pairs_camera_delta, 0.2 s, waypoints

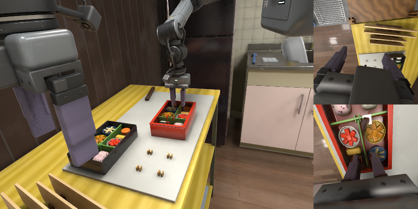R 92 -8 842, 8 91 41, -93 -7 35, 31. L -120 40 247, 8 91 41, -78 -20 59, 94. Base. Camera 1279, -8 -91 -41

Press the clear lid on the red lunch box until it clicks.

R: position x=-7 y=+6 z=-19 rotation rx=-0.4 ry=+0.2 rz=-0.4 | L: position x=+0 y=+0 z=+0 rotation rx=-0.1 ry=+0.3 rz=+0.2 | base forward=+0 left=+0 turn_left=+0.0
